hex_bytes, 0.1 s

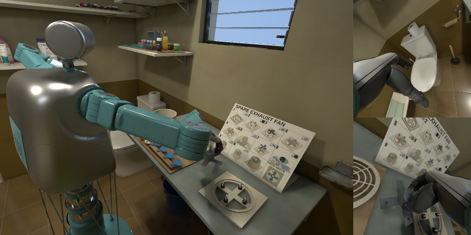R 187 527 731, 0 100 1, 99 0 17, 37, tips 15 20 124, 24 72 125, 6 72 125. L -540 470 1222, 0 100 0, -28 0 -96, 96, tips 15 12 123, 21 -106 124, 4 -106 125. Base. Camera 627, 2 42 91, 100 -4 0

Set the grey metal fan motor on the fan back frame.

6C28668088007F7878C4B800800800800800800800800800800800800800800800000800800800800800800800800800800800800
